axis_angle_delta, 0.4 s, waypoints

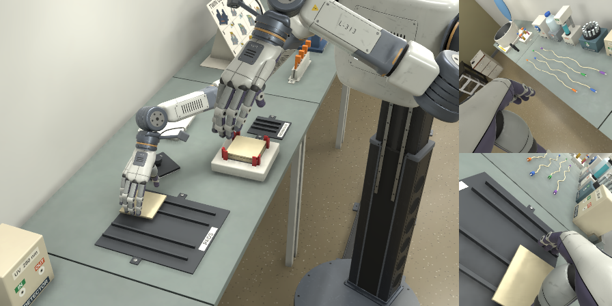R 549 -426 43, 3 2 -100, 92 40 3, 96, tips 15 -18 120, 21 112 121, 4 112 122, -13 113 118, -28 110 98. L 626 -14 517, 0 0 -100, -100 0 0, 96, tips 15 12 123, 21 -106 124, 4 -106 125, -13 -107 122, -28 -104 102. Base. Camera 1282 550 1051, -60 -54 -58, -66 75 -2

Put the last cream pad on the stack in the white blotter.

right position: 0.1 0.0 -0.5; rotation: -0.52 -0.84 -0.18 0.3; thumb: 0.0 0.0 0.0; index: 0.0 0.0 0.0; middle: 0.0 0.0 0.0; ring: 0.0 0.0 0.0; little: 0.0 0.1 -0.1
left position: -0.1 0.0 0.0; rotation: -0.86 -0.50 -0.02 0.1
base: 0.0 0.0 0.0
